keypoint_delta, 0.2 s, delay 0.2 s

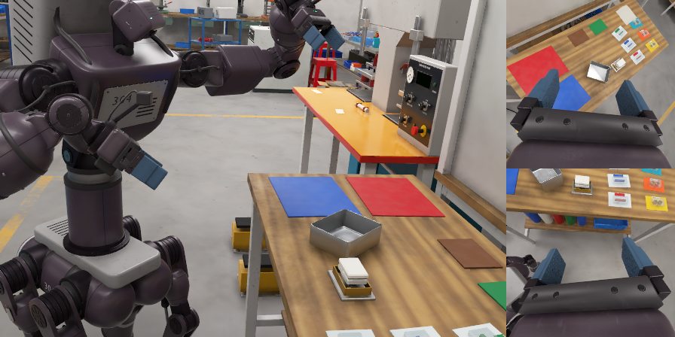R -162 330 831, 79 61 6, 25 -23 -94, 94. L 204 130 1321, 60 62 -51, -61 -7 -79, 94. Camera 604, 2 35 94, 100 -6 0

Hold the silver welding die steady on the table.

R502514497498500503499503502 L504514497498502501498502501
